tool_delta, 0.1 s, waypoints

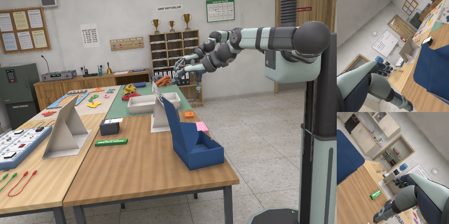R 68 197 1469, -39 91 -12, -87 -41 -28, 81, tips 12 -10 103, 18 90 104, 4 89 105, -10 90 102. L 53 196 1033, -39 91 15, 84 42 -35, 81, tips 13 11 103, 18 -89 104, 4 -90 105, -11 -90 102. Base. Camera 1355, -3 27 96, 100 10 0

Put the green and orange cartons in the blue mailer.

R499499500500500500500t500501500i501500500m500500500r500500500 L501500500500500500500t500500500i500500500m500500500r500499500 B519498480
